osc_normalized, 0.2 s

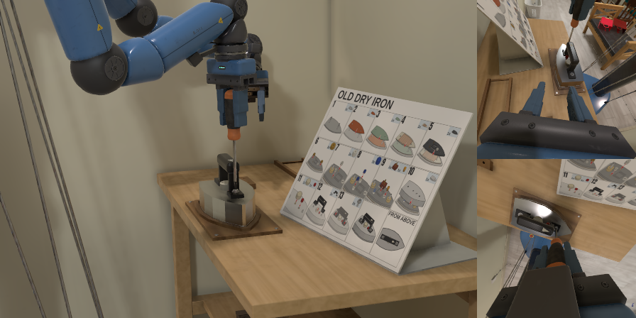R 446 -15 1022, 1 -1 -100, 53 -85 1, 30. L 543 223 989, -20 -76 -62, -97 26 0, 44. Base. Camera 72 -1555 1296, 23 95 -22, 97 -25 -3

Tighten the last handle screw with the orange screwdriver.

[-0.001, -0.001, -0.010, 0.001, 0.001, 0.314, 0.98, 0.000, 0.000, 0.000, 0.000, 0.000, 0.000, 0.06, 0.000, 0.000, 0.000]
